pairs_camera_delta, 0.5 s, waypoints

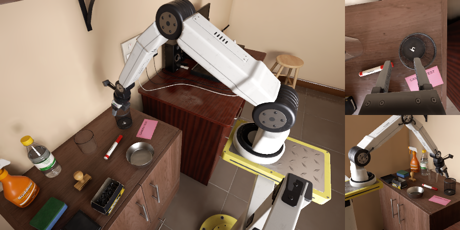R -252 -23 848, -37 50 78, 51 -60 62, 42. Camera 701, 0 -72 -69

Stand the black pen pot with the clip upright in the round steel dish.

position x=-20 y=+35 z=+44 rotation rx=+0.0 ry=+0.0 rz=+0.1
